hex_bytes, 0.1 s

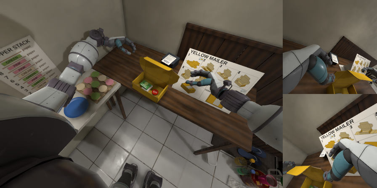R 306 526 459, -77 41 48, 56 8 83, 65, tips 21 15 153, 29 99 154, 6 101 154. L -75 518 711, 75 40 -53, -55 -7 -83, 37, tips 21 -29 153, 30 -87 154, 6 -86 154. Base. Camera 1521, 0 84 54, 100 0 0

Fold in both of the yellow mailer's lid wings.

8008008008008008009CA80081E8008007D78008007D7800800800800800800800BA780D7A27F38008397F480084F7F4800800800
